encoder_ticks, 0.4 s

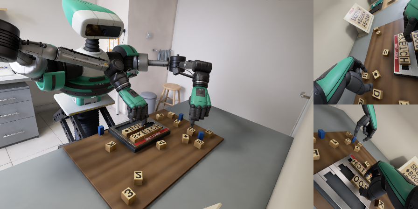R joints 137 35 -112 128 69 -65 86, 458 -15 76, 6 -1 -100, 97 24 6, 22, tips 15 21 124, 16 71 126, 6 45 69, -10 41 60, -22 39 55. L joints 107 47 -84 88 99 -65 -11, 608 139 99, -1 2 -100, -63 78 2, 23, tips 16 -20 125, 15 -74 126, 6 -43 74, -10 -40 66, -21 -39 60. Torso joints 169. Base. Camera 910 -423 429, -60 68 -41, 71 69 10
3605,2446,771,3508,2831,1303,3025,22,15,21,124,16,71,126,6,45,69,-10,41,60,-22,39,55,3268,2585,1097,3045,3176,1314,1922,23,16,-20,125,15,-74,126,6,-43,74,-10,-40,66,-21,-39,60,169,0,0,2048

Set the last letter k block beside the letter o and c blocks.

3568,2678,757,3481,3065,1525,2330,21,15,22,125,15,71,126,6,44,74,-10,41,64,-21,40,58,3273,2562,1092,3035,3167,1303,1937,23,16,-21,125,15,-73,126,6,-43,74,-10,-40,66,-21,-39,60,170,0,0,2048
